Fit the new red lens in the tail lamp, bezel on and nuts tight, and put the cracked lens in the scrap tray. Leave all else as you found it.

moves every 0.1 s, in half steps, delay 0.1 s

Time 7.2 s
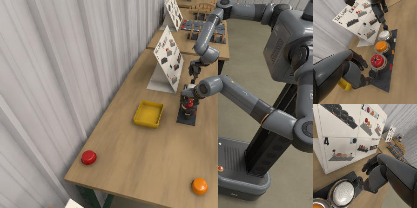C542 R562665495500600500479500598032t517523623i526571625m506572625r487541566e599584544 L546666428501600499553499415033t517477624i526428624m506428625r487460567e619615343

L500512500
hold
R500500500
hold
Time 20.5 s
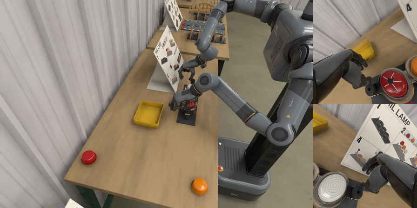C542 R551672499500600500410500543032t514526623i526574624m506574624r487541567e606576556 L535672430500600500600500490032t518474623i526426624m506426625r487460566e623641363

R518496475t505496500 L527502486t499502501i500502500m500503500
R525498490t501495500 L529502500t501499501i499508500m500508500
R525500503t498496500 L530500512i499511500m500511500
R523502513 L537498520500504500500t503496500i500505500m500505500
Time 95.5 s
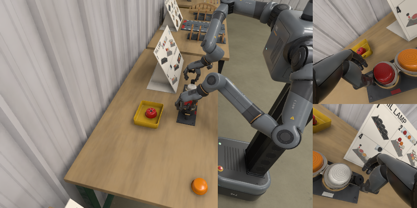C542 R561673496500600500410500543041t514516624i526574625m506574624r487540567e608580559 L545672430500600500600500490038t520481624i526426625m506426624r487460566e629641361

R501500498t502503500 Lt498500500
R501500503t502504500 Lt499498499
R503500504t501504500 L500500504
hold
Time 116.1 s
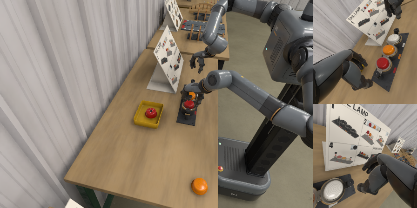C542 R566649499499600500444500583054t517512624i527582625m506582624r487540566e609569559 L548649422499600501574501433055t517489624i527417625m506417625r487460566e625601336

R516478518501474498500 L507480477498484499500t500507500
R506500510500488500500 L500502487500492500500
R501504503500496500500 L498506495
hold
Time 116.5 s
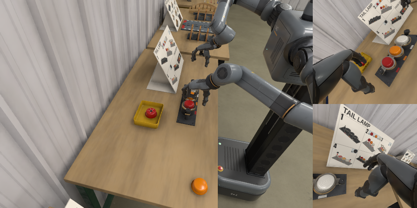C542 R569645503500600500430500572075t517501624i528592625m506593624r487540567e614566564 L549645418499600500581501441074t517499624i528408625m506408625r487460567e628600335

hold
hold
L500500500
hold
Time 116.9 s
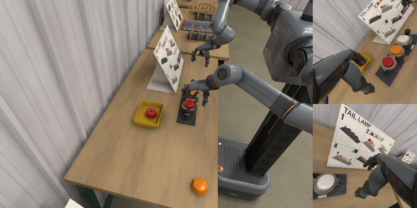C542 R569645503500600500430500572075t517501624i528592625m506593624r487540567e614566564 L549645418499600500581501441074t517499624i528408625m506408625r487460567e628600335

R501502503
R503502504
hold
hold
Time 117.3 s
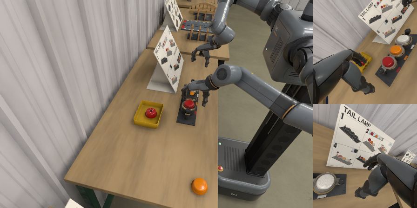C542 R569645503500600500431500572075t517501624i528592625m506593624r487540567e614566564 L549646418499600500581501441074t517499624i528408625m506408625r487460567e628600335

hold
hold
hold
hold
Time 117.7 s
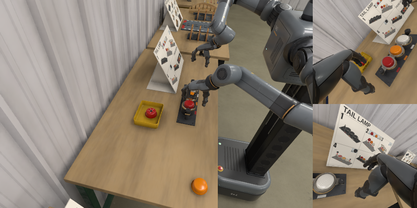C542 R569645503500600500431500572075t517501624i528592625m506593624r487540567e614566564 L549645418499600500581501441074t517499624i528408625m506408625r487460567e628600335

hold
hold
hold
hold
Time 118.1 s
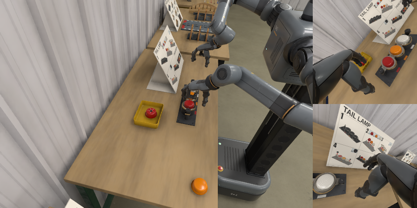C542 R569645503500600500431500572075t517501624i528592625m506593624r487540567e614566564 L549645418499600500581501441074t517499624i528408625m506408625r487460567e628600335

done
